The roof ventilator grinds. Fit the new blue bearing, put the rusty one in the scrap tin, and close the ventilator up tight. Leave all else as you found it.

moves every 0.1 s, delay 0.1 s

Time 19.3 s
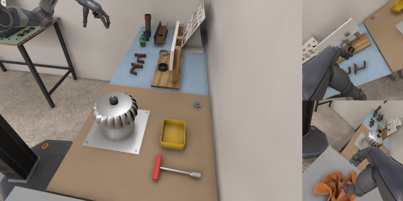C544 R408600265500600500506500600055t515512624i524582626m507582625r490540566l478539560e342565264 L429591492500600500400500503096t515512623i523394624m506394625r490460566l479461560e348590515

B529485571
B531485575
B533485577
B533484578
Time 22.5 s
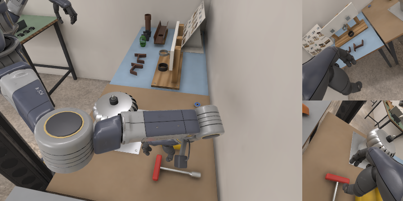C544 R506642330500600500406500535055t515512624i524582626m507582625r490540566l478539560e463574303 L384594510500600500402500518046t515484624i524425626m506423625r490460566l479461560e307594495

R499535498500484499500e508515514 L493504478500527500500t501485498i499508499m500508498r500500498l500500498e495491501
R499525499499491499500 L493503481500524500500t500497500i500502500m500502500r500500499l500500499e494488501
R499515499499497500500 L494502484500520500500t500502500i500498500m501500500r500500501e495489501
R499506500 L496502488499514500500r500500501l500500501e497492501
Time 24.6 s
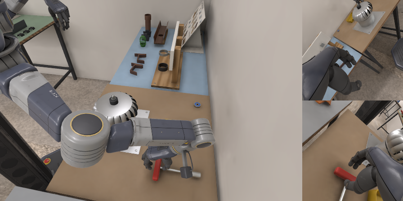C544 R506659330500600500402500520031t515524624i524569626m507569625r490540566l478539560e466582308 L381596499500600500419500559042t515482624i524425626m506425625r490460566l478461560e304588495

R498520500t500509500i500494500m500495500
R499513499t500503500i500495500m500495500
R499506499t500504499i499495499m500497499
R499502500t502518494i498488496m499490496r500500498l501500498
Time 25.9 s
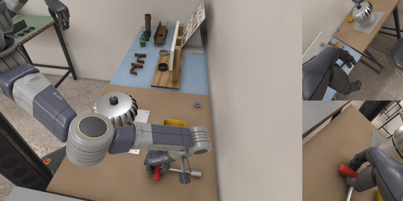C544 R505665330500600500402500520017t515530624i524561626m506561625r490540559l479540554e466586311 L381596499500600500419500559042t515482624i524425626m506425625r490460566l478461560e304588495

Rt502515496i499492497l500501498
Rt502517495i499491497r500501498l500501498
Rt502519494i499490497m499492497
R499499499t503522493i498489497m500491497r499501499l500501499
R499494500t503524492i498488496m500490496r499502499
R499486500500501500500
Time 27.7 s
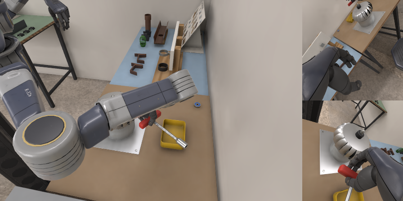C544 R495623363501600500434501575017t515529624i523561626m506561625r490543556l478542551e458568297 L381596499500600500419500559042t515482624i524425626m506425625r490460566l478461560e304588495

R483487549501516500500t502522492i498489496m499491496e507492506
R483486549501516500500t503523492i498488496m499490496e509493509
R483486549501516500500t503522493e510490511
R482488549500516500500e513485516
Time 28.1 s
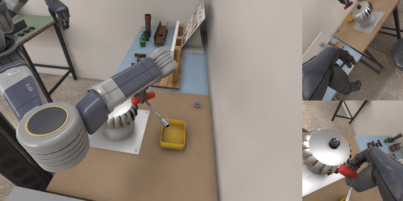C544 R489618382500600500451500587017t515529624i524561626m506561625r490543556l478542551e460566299 L381596500500600500419500559042t515482624i524425626m506425625r490460566l478461560e304588495

R483487549500515500500e515483520
R483486549501515500500t502521493i498490496m500491496e515480523
R483486549501516499500t502519494i498490497m500492497e515476527
R483487549500516499500i498491497e516480531
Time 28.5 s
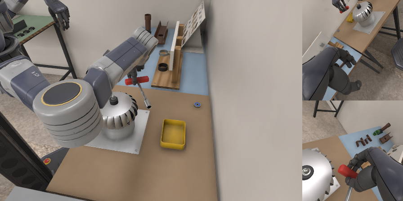C544 R481611407500600500475500597017t515529624i524561625m507561625r490543556l478542551e468555310 L381596500500600500419500559042t515482624i524425626m506425625r490460566l478461560e304588495

R483487549500516500500t502518494e518492536
R483487548501515500500t502518495m499492497e518501539
R485487543501514500500t502517495m499493497e514497538
R487489537501512500500e510494536
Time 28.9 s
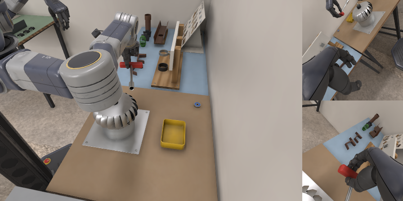C544 R474607426500600500495500600017t515529624i524561626m507561626r490543556l478542551e474553322 L381596500500600500419500559042t515482624i524425626m506425625r490460566l478461560e304588495

R490491526501509499500e507498528
R494494515500506499500i499491497e505502518
R497497506500503500500
hold
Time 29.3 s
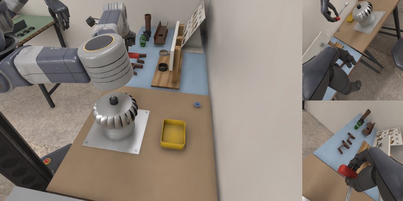C544 R470603439500600500509500600017t515529624i524561626m506561625r490543556l478542551e477552334 L381596500500600500419500559042t515482624i524425626m506425625r490460566l478461560e304588495

hold
hold
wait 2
R500499498
R500499497
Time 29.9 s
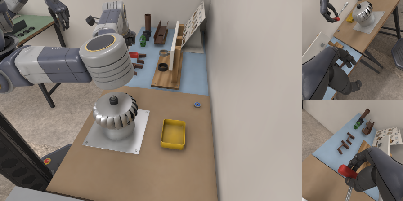C544 R470603439500600500510500600017t515529624i524561626m507561626r490543556l478542551e478552335 L381596500500600500419500559042t515482624i524425626m506425625r490460566l478461560e304588495

hold
hold
hold
Re501505502
Re503515502
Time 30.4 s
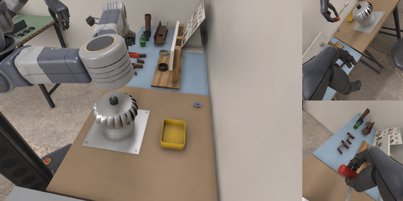C544 R470603439500600500510500600017t515529624i524561626m507561626r490543556l478542551e478553335 L381596500500600500419500559042t515482624i524425626m506425625r490460566l478461560e304588495

Re504523502
hold
hold
hold
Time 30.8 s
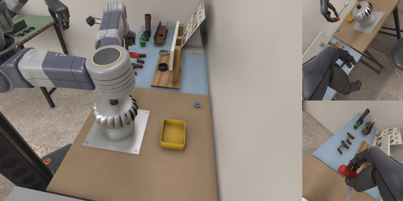C544 R471603439500600500510500599017t515529624i524561626m507561626r490543556l478542551e479559335 L381596500500600500419500559042t515482624i524425626m506425625r490460566l478461560e304588495

hold
B500501497
B500502490
B500503481
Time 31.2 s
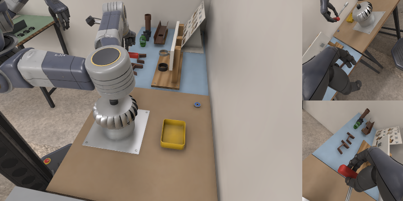C544 R471603438500600500511500599017t515529624i524561626m507561626r490543556l478542551e478559334 L382596500500600500420500560042t515482624i524425626m506425625r490460566l478461560e305588496

B501504472
B501505463
B501506454
B502507447
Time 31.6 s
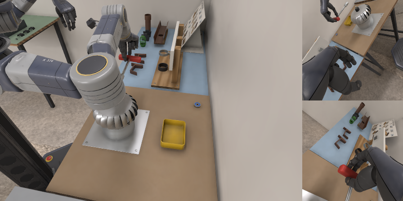C544 R475603427500600500522500598017t515529624i524561626m507561626r490543556l478542551e471559323 L394596499500600500427500568042t515482624i524425626m506425625r490460566l478461560e317588503

R499499498 B502509441
B502510435
B502510430
B503510426
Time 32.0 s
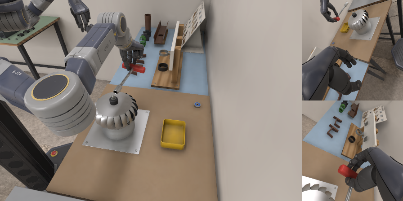C544 R480603407500600500541500591017t515529624i524561626m507561626r490543556l478542551e456559306 L414596494500600500442500581042t515482624i524425626m506425625r490460566l478461560e340588513

B503511423
B502511420
B502511419
B503512420
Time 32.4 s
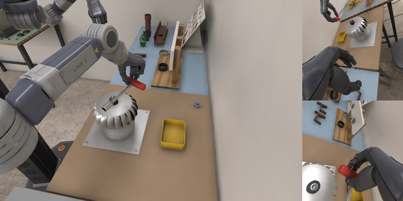C544 R481603382500600500561500579017t515529624i524561626m507561626r490543556l478542551e433559290 L438596482500600500463500593042t515482624i524425626m506425625r490460566l478461560e370588519

B503512421
B502511423
B502510426
B503510430
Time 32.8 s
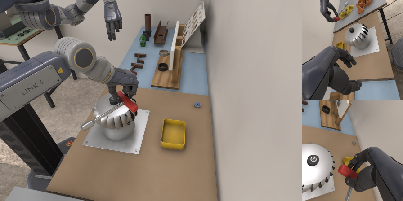C544 R476603358500600500578500562017t515529624i524561626m507561626r490543556l478542551e407559280 L457596465500600500486500599042t515482624i524425626m506425625r490460566l478461560e400588517

B502509435
B502508441
B501508448
B501507455
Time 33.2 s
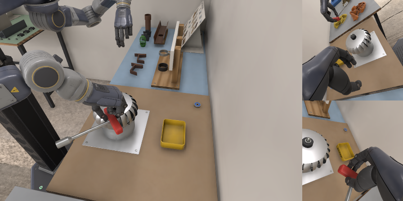C544 R468603341500600500588500547017t515529624i524561626m507561626r490543556l478542551e386559277 L469596449500600500504500600042t515482624i524425626m506425625r490460566l478461560e423588511

B501505463
B501504472
B501503481
B500502490
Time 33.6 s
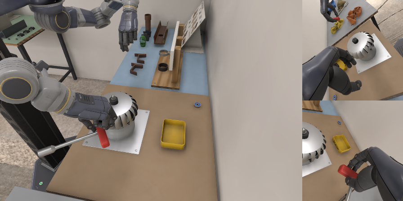C544 R463603333500600500592500539017t515529624i524561626m507561626r490543556l478542551e376559276 L474596441500600500513500599042t515482624i524425626m506425625r490460566l478461560e433588507

hold
hold
hold
hold
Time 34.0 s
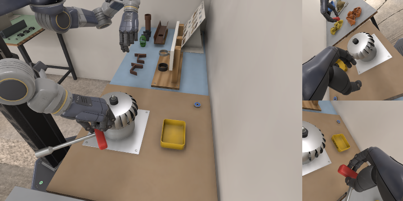C544 R463603333500600500592500538017t515529624i524561626m507561626r490543556l478542551e375559277 L474596441500600500514500599042t515482624i524425626m506425625r490460566l478461560e434588507

hold
R499493500
R498486502500498499500
R497481507502491495500
R496480512505484491500t503518494m499492496
